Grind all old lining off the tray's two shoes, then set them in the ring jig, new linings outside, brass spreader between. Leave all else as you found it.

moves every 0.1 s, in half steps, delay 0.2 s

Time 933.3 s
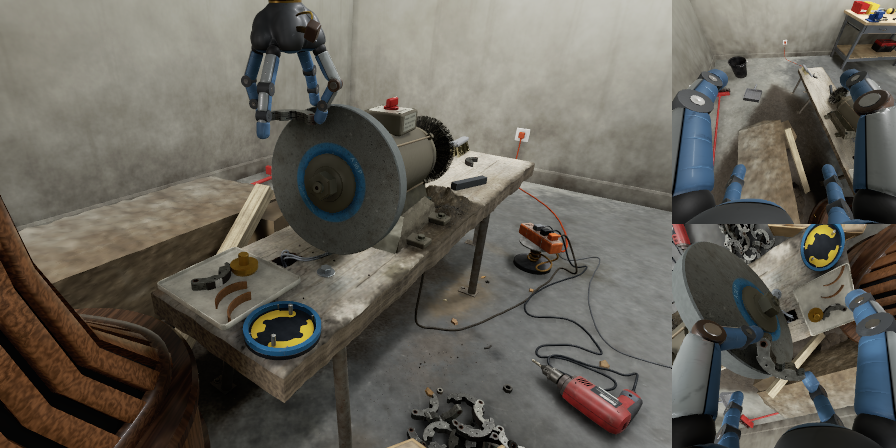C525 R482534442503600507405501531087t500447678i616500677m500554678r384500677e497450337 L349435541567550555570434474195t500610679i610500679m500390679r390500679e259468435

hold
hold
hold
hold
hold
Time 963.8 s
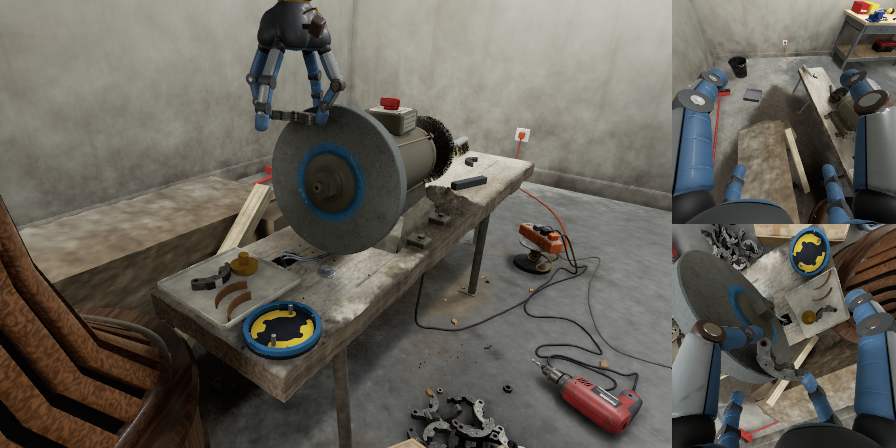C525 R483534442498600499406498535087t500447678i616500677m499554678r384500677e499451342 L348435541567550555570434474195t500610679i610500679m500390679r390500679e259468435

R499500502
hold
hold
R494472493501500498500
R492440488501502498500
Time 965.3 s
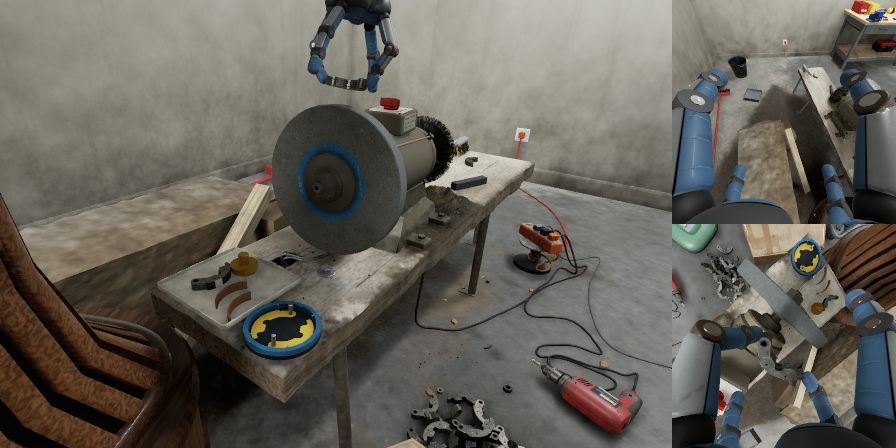C525 R512521469485597478415499553087t500447678i616500677m499554678r384500677e513448379 L349435541567550555570434474195t500610679i610500679m500390679r390500679e259468435

R512534524
R503528519
R500516522
R504506529
R509502532
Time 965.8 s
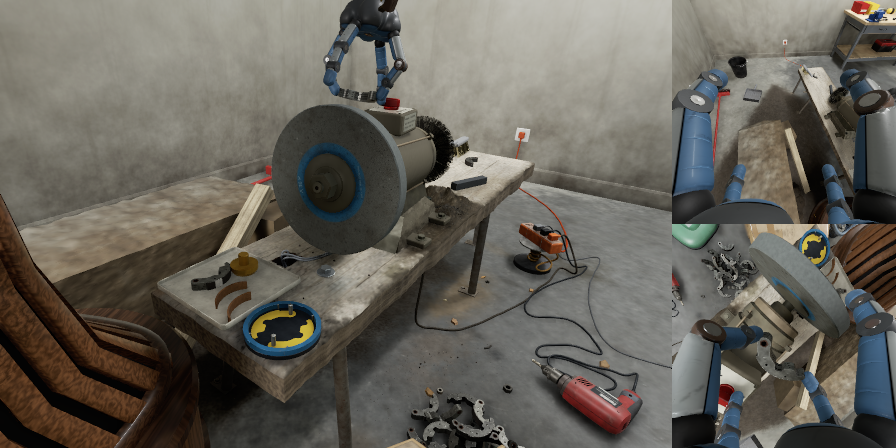C525 R514527474485596478415499553087t500447678i616500677m499554678r386500677e514448389 L348435541567550555570434474195t500610679i610500679m500390679r390500679e259468435

R516502530
R524502527
R528502522
R521496512
R513486505
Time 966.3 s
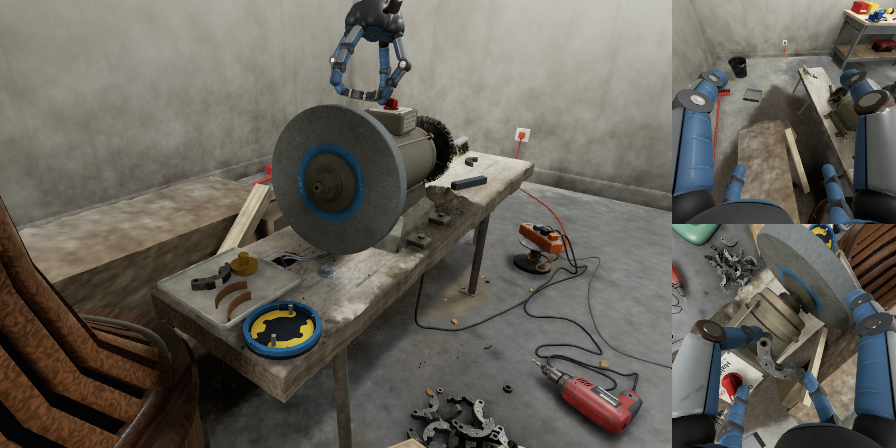C525 R518527481486596478415499553087t500447678i616500677m499554678r393502680e515445395 L349435541567550555570434474195t500610679i610500679m500390679r390500679e259468435

R515470500
R522462494
R533474476
R535494464
R523502475m502458483
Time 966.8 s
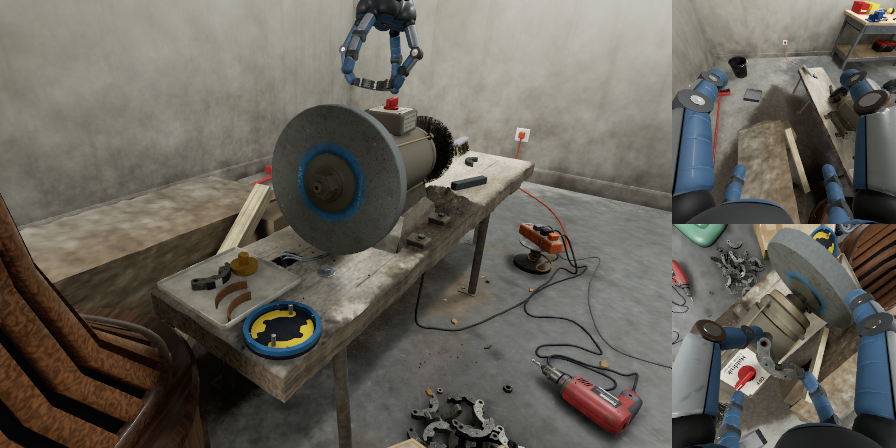C525 R525521479486597478415500553087t500447678i616500677m499554678r385500677e518442393 L348435541567550555570434474195t500610679i610500679m500390679r390500679e259468435

hold
hold
hold
R499502502
hold
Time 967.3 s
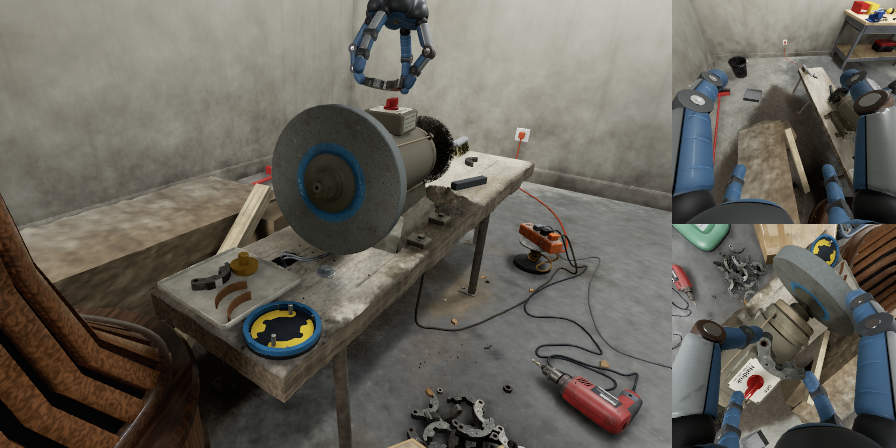C525 R528521475486597478415499553087t500447678i616500677m501554678r385500677e519441390 L349435541567550555570434474195t500610679i610500679m500390679r390500679e259468435

hold
hold
hold
hold
Rm499458483
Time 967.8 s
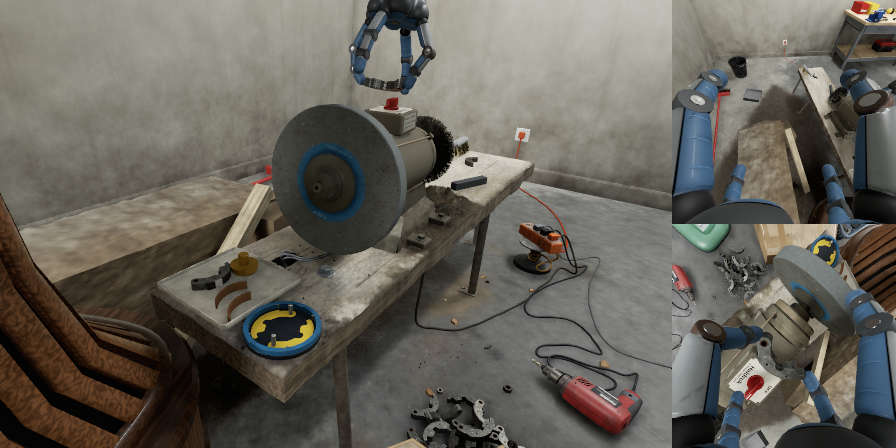C525 R528521475486597478415500553087t500447678i616500677m501554678r385500677e519441390 L349435541567550555570434474195t500610679i610500679m500390679r390500679e259468435

hold
hold
hold
hold
hold
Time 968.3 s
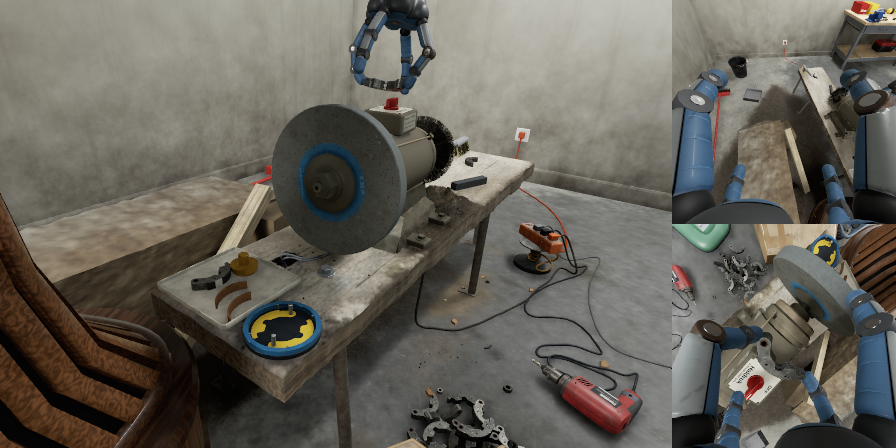C525 R528521475486597478415500553087t500447678i616500677m499554678r385500677e519441390 L349435541567550555570434474195t500610679i610500679m500390679r390500679e259468435

hold
hold
hold
hold
hold
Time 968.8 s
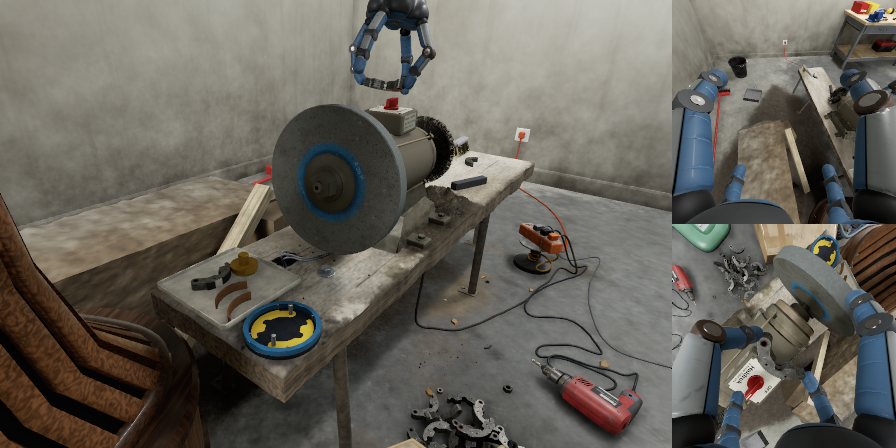C525 R528521475486597478415500553087t500447678i616500677m499554678r385500677e519441390 L349435541567550555570434474195t500610679i610500679m500390679r390500679e259468435

hold
hold
hold
hold
hold
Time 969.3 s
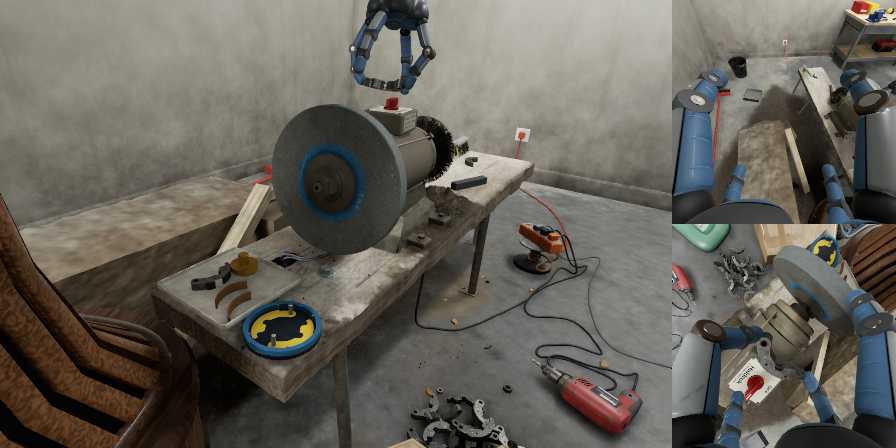C525 R528521475486597478415500553087t500447678i616500677m499554678r385500677e519441390 L349435541567550555570434474195t500610679i610500679m500390679r390500679e259468435

hold
hold
hold
hold
hold
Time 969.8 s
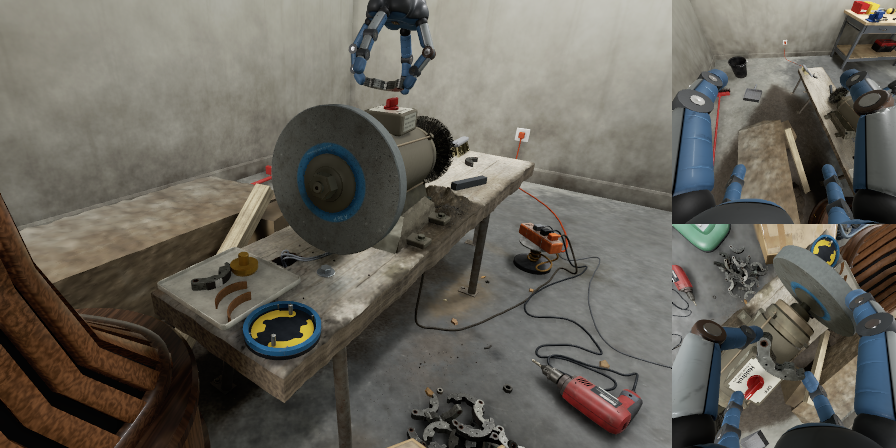C525 R528521475486597478415500553087t500447678i616500677m499554678r385500677e519441390 L349435541567550555570434474195t500610679i610500679m500390679r390500679e259468435

hold
hold
hold
hold
hold
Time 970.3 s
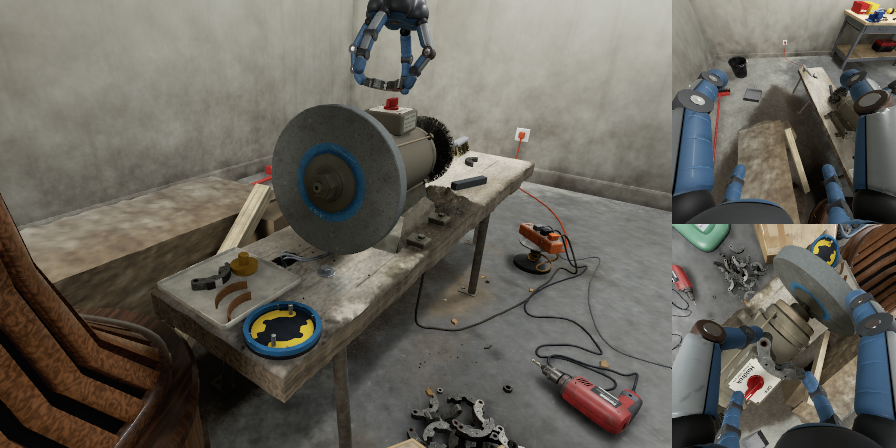C525 R528521475486597478415500553087t500447678i616500677m499554678r385500677e519441390 L349435541567550555570434474195t500610679i610500679m500390679r390500679e259468435

hold
hold
hold
hold
Rm502458483
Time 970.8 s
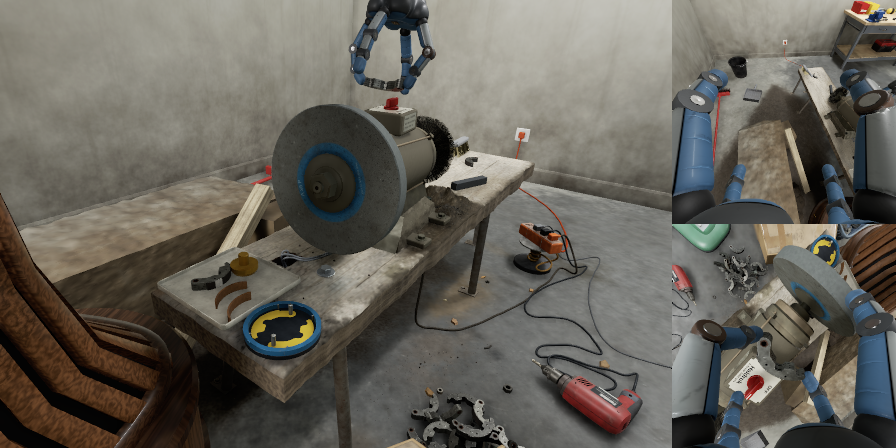C525 R528521475486597478415500553087t500447678i616500677m499554678r385500677e519441390 L349435541567550555570434474195t500610679i610500679m500390679r390500679e259468435

hold
hold
hold
hold
R499518504m499458483
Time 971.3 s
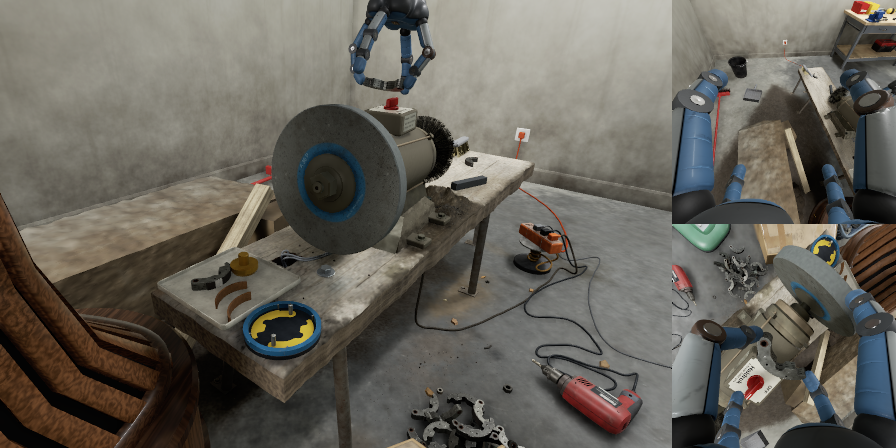C525 R528521475486597478415500553087t500447678i616500677m501554678r385500677e519441390 L349435541567550555570434474195t500610679i610500679m500390679r390500679e259468435

R496534505
R494534509
R492522514
R488510519
R484502524
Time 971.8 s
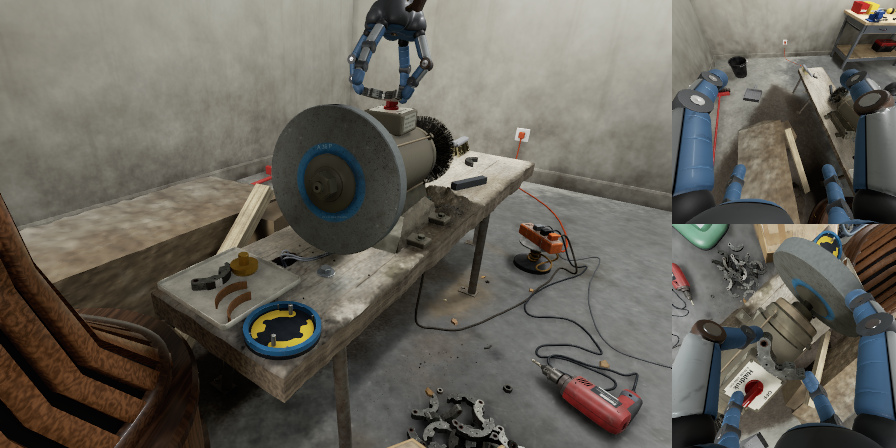C525 R527527477486597478415499553087t500447678i616500677m500554678r385500677e517443392 L349435541567550555570434474195t500610679i610500679m500390679r390500679e259468435

R478500524
R471502519e489510506
R467502513
R464500510
R465498506
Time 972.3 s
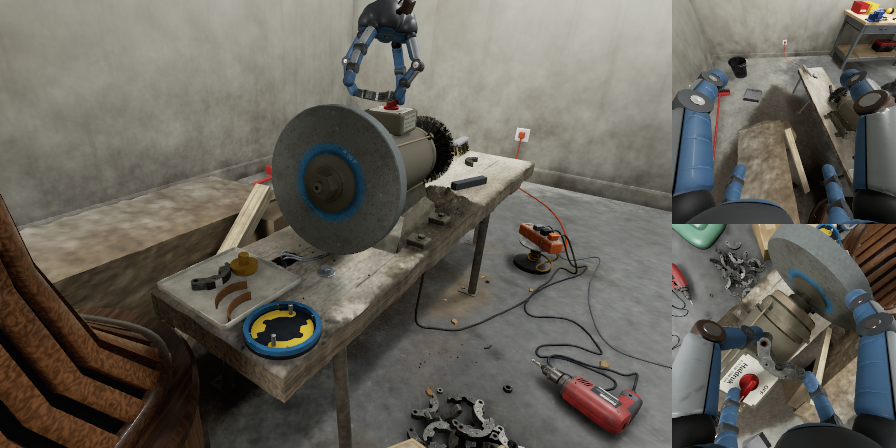C525 R523528480486597478417501556087t500447678i616500677m500554678r385489676e515445395 L349435541567550555570434473195t500610679i610500679m500390679r390500679e259468435

R474490501
R487470499
R501454503
R505466504
R501490503499498502500
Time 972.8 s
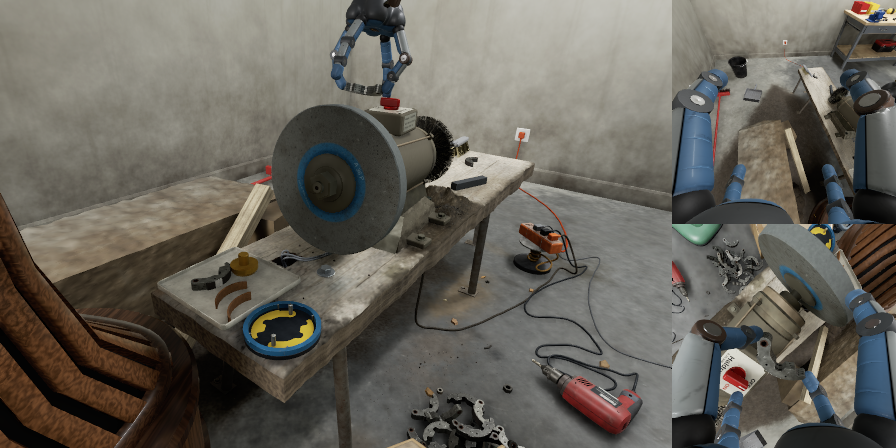C525 R518522481486597478415500553087t500447678i616500677m500554678r384500677e516444395 L348435541567550555570434474195t500610679i610500679m500390679r390500679e259468435

hold
hold
hold
hold
R473496459503500497500e504502439
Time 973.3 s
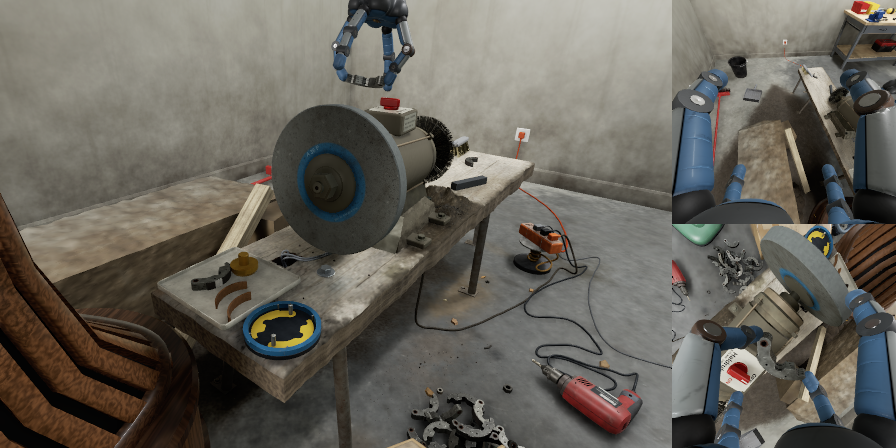C525 R518520481486597478415499552087t500447678i616500677m500554678r384500677e517443395 L349435541567550555570434474195t500610679i610500679m500390679r390500679e259468435

R447492417507500494500e513492385
R434492395509500495500e502496363
R430492393508500497500e482506364
R425494395510498497500e467510365
R421494396510494495500
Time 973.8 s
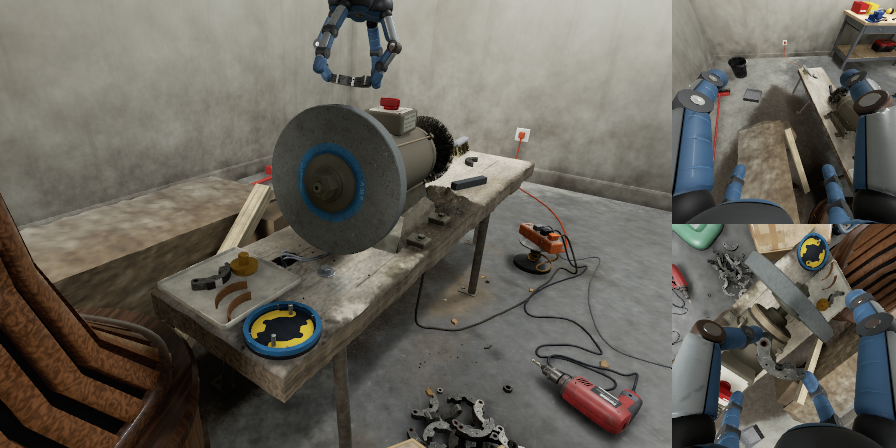C525 R506518460490598485415500552087t500447678i616500677m500554678r384500677e516444369 L348435541567550555570434473195t500610679i610500679m500390679r390500679e259468435

R412500407514482492500
R399510428519468490500
R414534456521468491500e454500409
R453564484517482494500e440522434
R486574503510494495500e453524462
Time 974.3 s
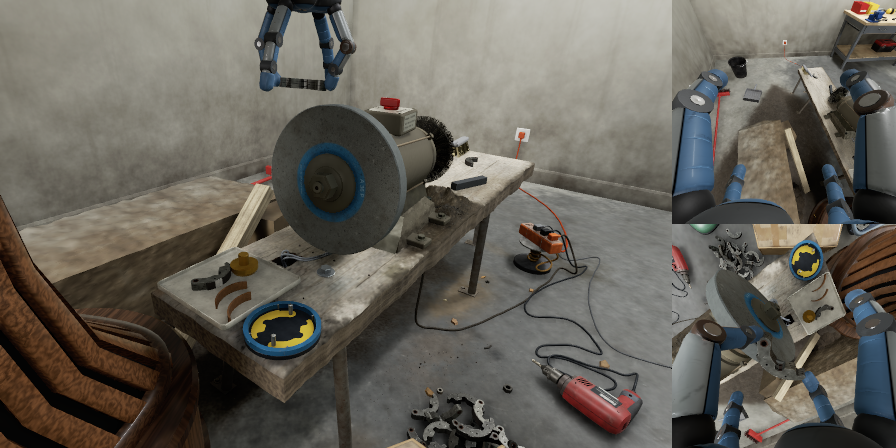C525 R483521439500600501406500535087t500447678i616500677m500554678r384500677e505444340 L348435541567550555570434474195t500610679i610500679m500390679r390500679e259468435

R505564515505498498500
R507542516504500500500
R503518510
hold
hold
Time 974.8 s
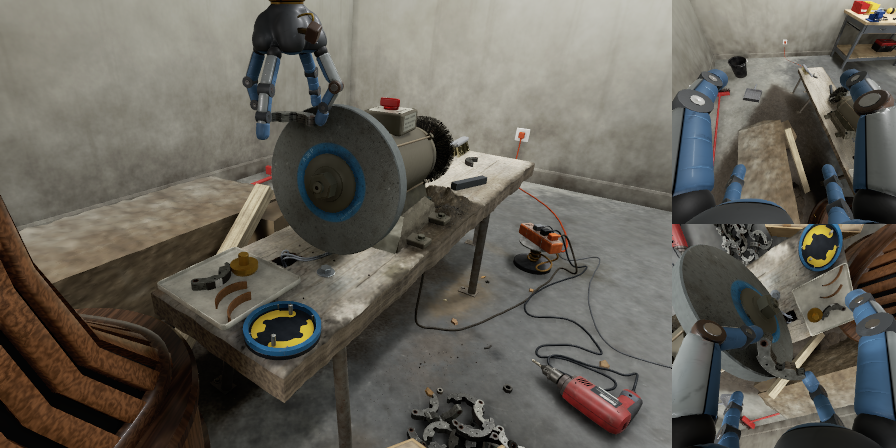C525 R483535441502600507405500533087t500447678i616500677m500554678r384500677e498449337 L349435541567550555570434474195t500610679i610500679m500390679r390500679e259468435

hold
hold
hold
hold
hold
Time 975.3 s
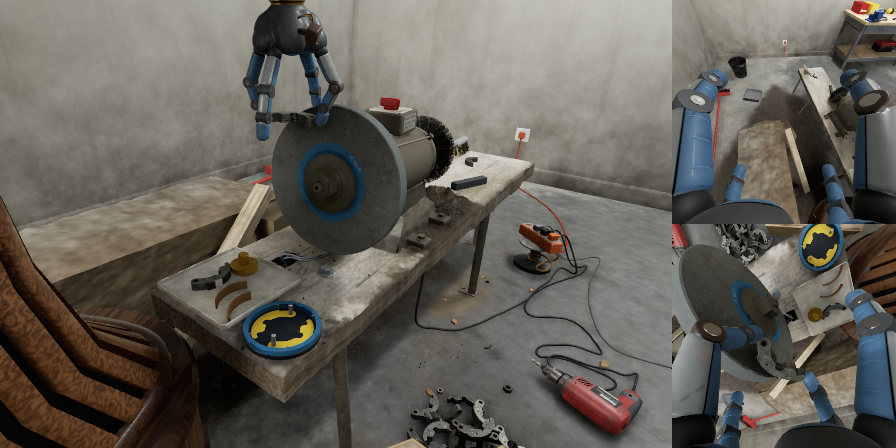C525 R483535441502600507405500533087t500447678i616500677m500554678r384500677e498449337 L349435541567550555570434474195t500610679i610500679m500390679r390500679e259468435

hold
hold
hold
hold
hold
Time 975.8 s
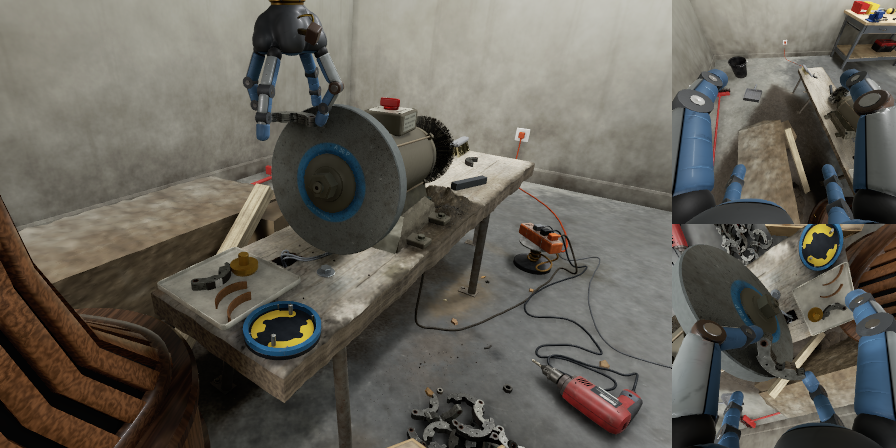C525 R483534441502600507405500533087t500447678i616500677m500554678r384500677e498449337 L349435541567550555570434474195t500610679i610500679m500390679r390500679e259468435

hold
hold
Rm499458483
hold
hold
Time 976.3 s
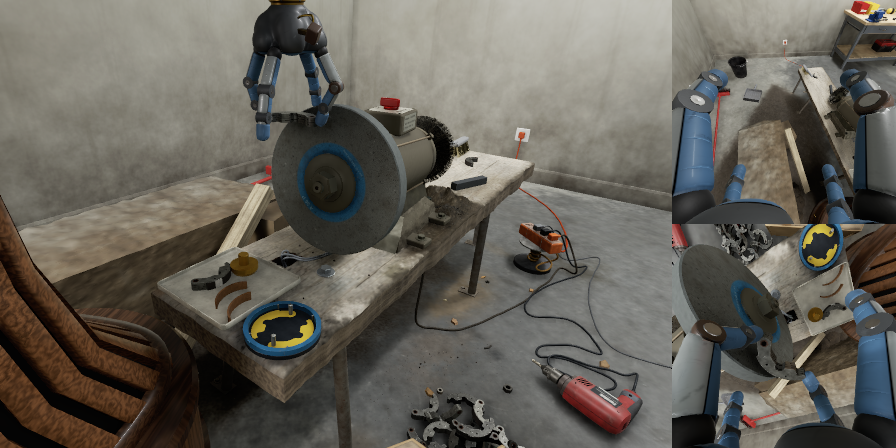C525 R483534441502600507405500533087t500447678i616500677m500554678r384500677e498449337 L349435541567550555570434474195t500610679i610500679m500390679r390500679e259468435

hold
hold
hold
R503502508
R506502513
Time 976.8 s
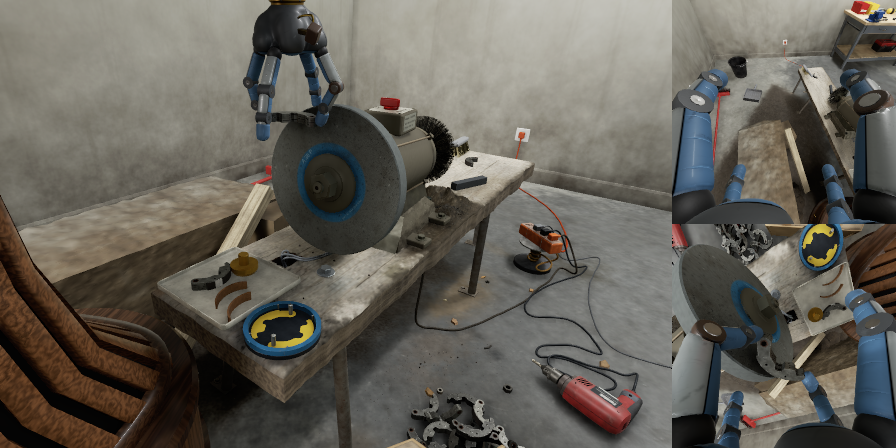C525 R483534441502600507405500533087t500447678i616500677m499554678r384500677e498449337 L349435541567550555570434474195t500610679i610500679m500390679r390500679e259468435

R504502512
R503500510498500499500
R502498507495500502500
R500498506492500503500
R502498507491500505500
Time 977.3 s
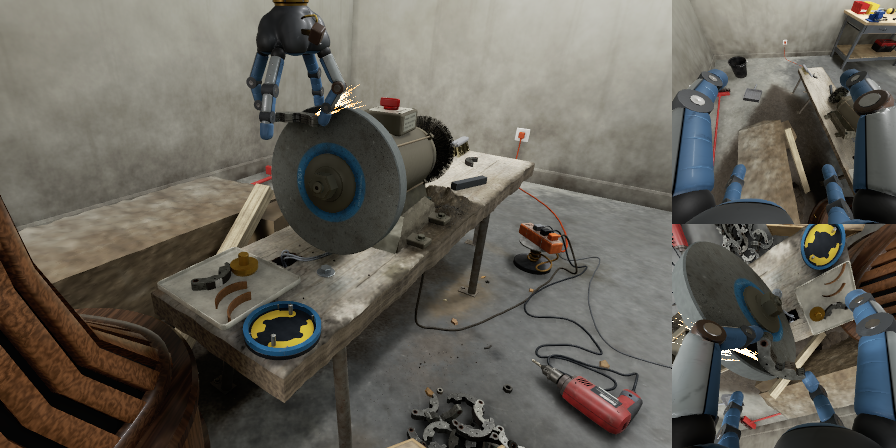C525 R484534443501600505406499533087t500447678i616500677m500554678r384500677e499450340 L349435541567550555570434474195t500610679i610500679m500390679r390500679e259468435

R502498507491500505500
R500498504494500504500
hold
hold
hold
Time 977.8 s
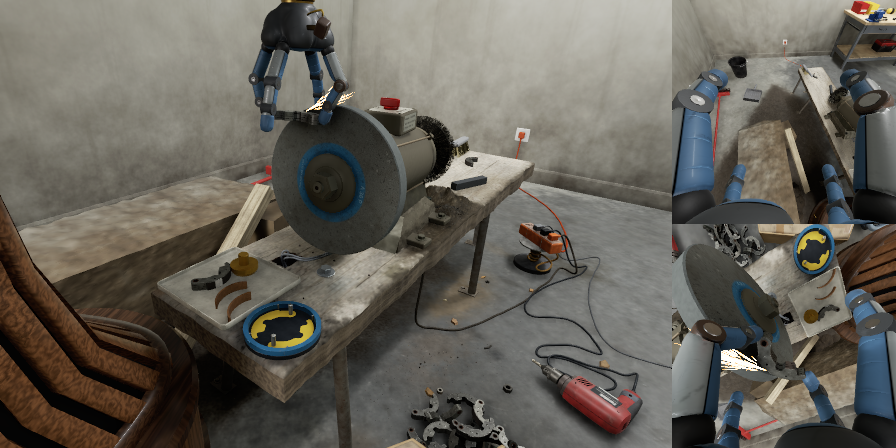C525 R484534443497600499406498533087t500447678i616500677m501554678r384500677e501451344 L349435541567550555570434474195t500610679i610500679m500390679r390500679e259468435

hold
hold
hold
hold
hold
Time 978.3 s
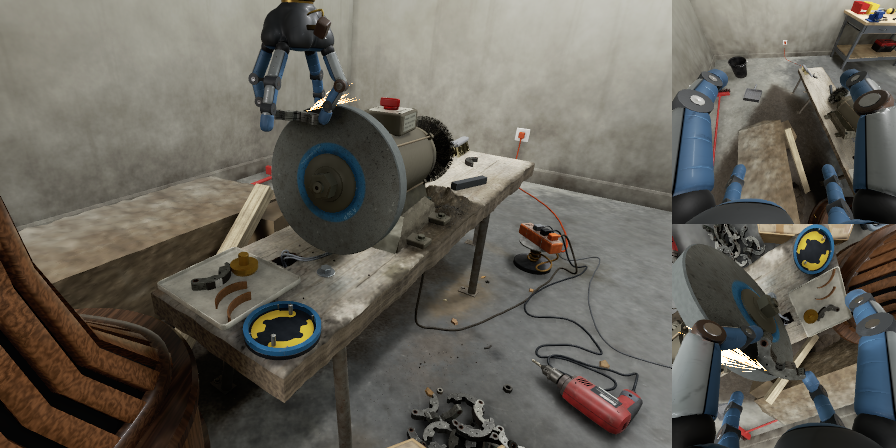C525 R484534443497600500406498533087t500447678i616500677m501554678r384500677e501451343 L349435541567550555570434474195t500610679i610500679m500390679r390500679e259468435

Rm497458483
hold
hold
hold
hold
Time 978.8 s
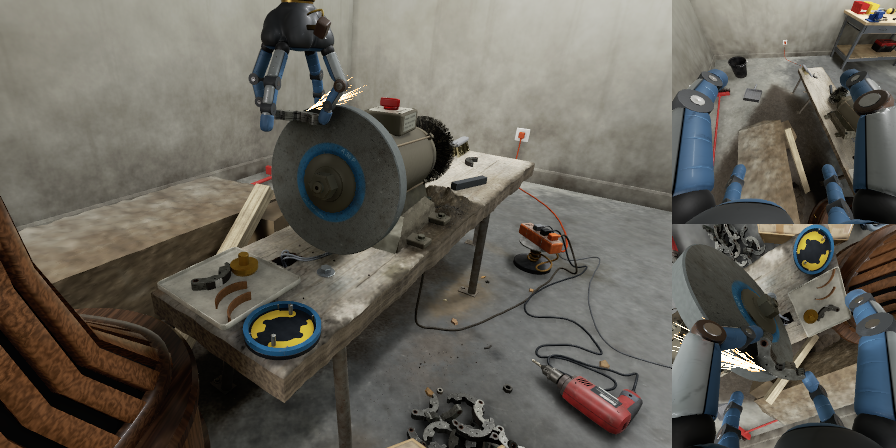C525 R484534443497600499406498533087t500447678i616500677m500554678r384500677e501451343 L349435541567550555570434474195t500610679i610500679m500390679r390500679e259468435

hold
hold
hold
hold
hold
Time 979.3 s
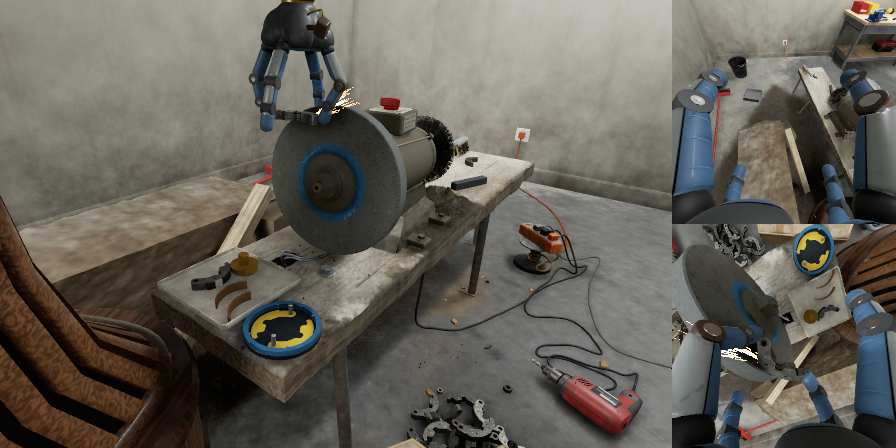C525 R484534443497600499406498533087t500447678i616500677m499554678r384500677e501451343 L349435541567550555570434474195t500610679i610500679m500390679r390500679e259468435

hold
hold
hold
hold
R494500498
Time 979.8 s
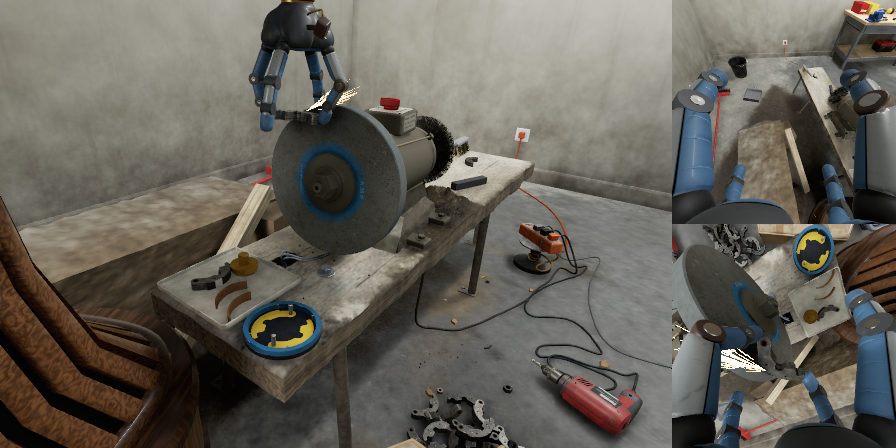C525 R484534443497600499406498533087t500447678i616500677m499554678r384500677e501451343 L349435541567550555570434474195t500610679i610500679m500390679r390500679e259468435

R491500490
Rt500526490m500463484
R494502498t500512497m502484495
Rt500509500m502493501
Rt500483511i530500481m502523516r470500481
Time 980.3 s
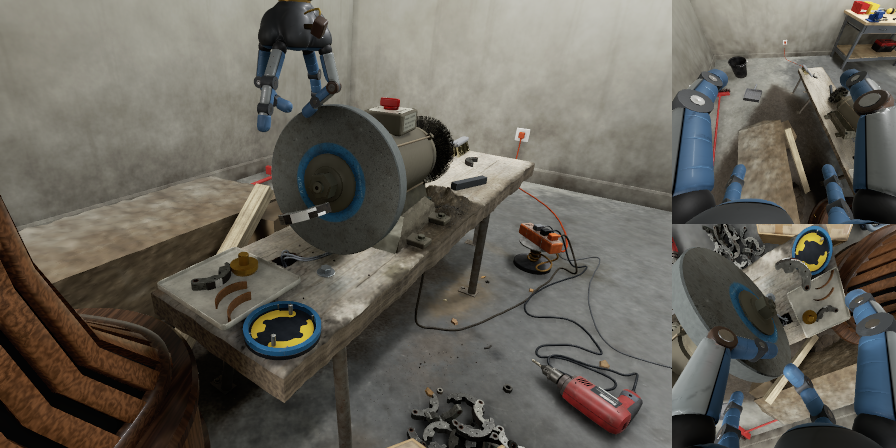C525 R483534442498600500406498533015t500478668i616500677m498512662r384500677e500450342 L348435541567550555570434474195t500610679i610500679m500390679r390500679e259468435

R499502502t500485511m501520516
Rt500493508m500515512
Rt500457507m500503504
Rt500434501m500496501
Rt500439498m500495500
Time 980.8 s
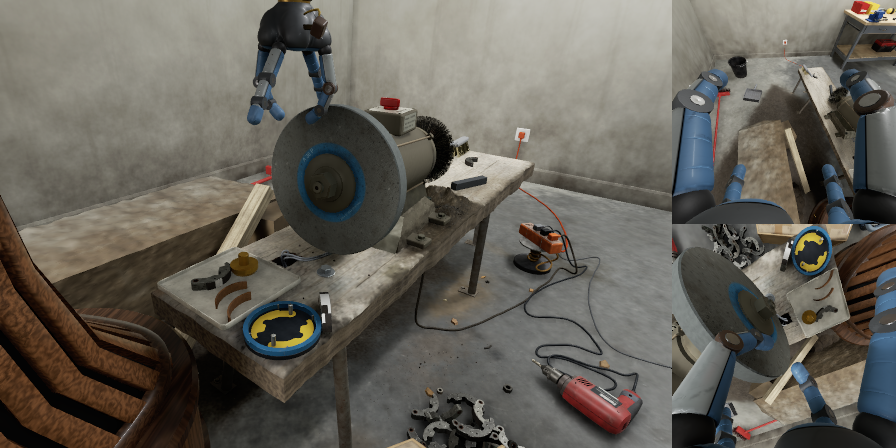C525 R483534442498600500406498533047t500462681i645500659m500529679r355500659e500450342 L349435541567550555570434474195t500610679i610500679m500390679r390500679e259468435

Rt500470495i501500499m500495500
Rt500498497m500494500
Rt500510499m500494500
Rt500514500m500494500
Rt500514500m500494500
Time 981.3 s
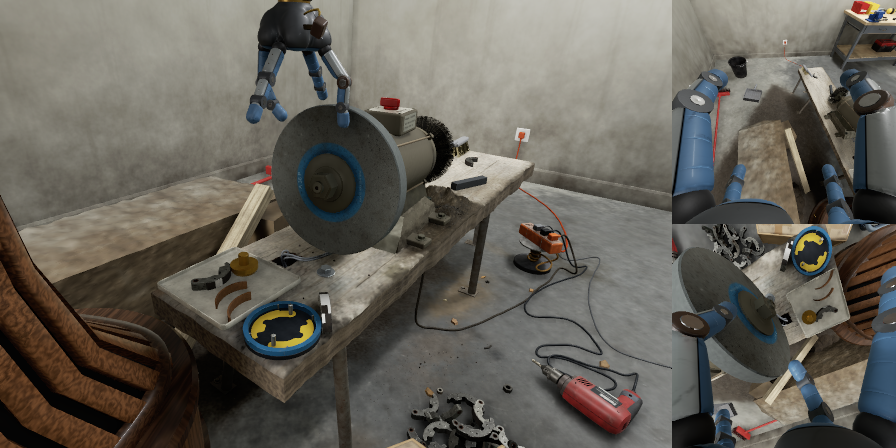C525 R483534442498600500406498533094t500408679i646500657m500522679r355500658e500450342 L349435541567550555570434474195t500610679i610500679m500390679r390500679e259468435

Rt500511500m500494500
Rt500508500m500494500
Rt500506500m500493499
Rt500505500m500493499
Rt500505500m500493499
